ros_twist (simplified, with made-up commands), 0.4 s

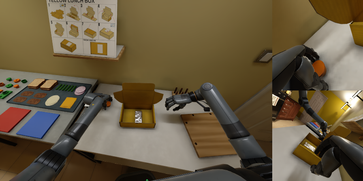R 460 -299 943, 6 34 -94, 20 92 34, 34, tips 17 21 123, 26 72 124, 6 72 124, -15 72 121. L 657 149 819, 4 -1 -100, -90 43 -4, 77, tips 17 0 124, 28 -93 124, 6 -93 124, -17 -93 121. Base. Camera 130 -12 1503, 68 -10 -72, -15 -99 0

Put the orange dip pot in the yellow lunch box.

right_twist: {linear: {x: 0.000, y: 0.000, z: 0.000}, angular: {x: 0.00, y: 0.00, z: 0.00}}
right_gripper: {position: 0.034}
right_thumb: {thumb_x: 0.000, thumb_y: 0.000, thumb_z: 0.000}
right_index: {index_x: 0.000, index_y: 0.000, index_z: 0.000}
right_middle: {middle_x: 0.000, middle_y: 0.000, middle_z: 0.000}
right_ring: {ring_x: 0.000, ring_y: 0.000, ring_z: 0.000}
left_twist: {linear: {x: 0.000, y: 0.000, z: 0.000}, angular: {x: 0.00, y: 0.00, z: 0.00}}
left_gripper: {position: 0.061}
left_thumb: {thumb_x: 0.000, thumb_y: -0.013, thumb_z: 0.000}
left_index: {index_x: -0.004, index_y: 0.019, index_z: 0.000}
left_middle: {middle_x: 0.000, middle_y: 0.016, middle_z: 0.000}
left_ring: {ring_x: 0.004, ring_y: 0.018, ring_z: 0.000}
cmd_vel: {linear: {x: 0.000, y: 0.000}, angular: {z: 0.000}}
